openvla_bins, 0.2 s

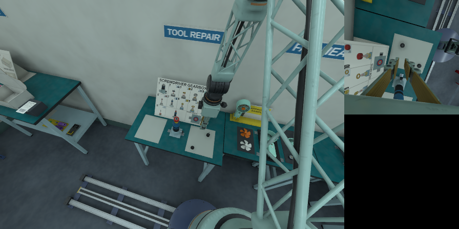R 202 69 873, -1 61 79, -17 78 -60, 22. Camera 864, 0 -61 -79

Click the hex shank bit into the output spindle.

152 141 140 128 117 116 32
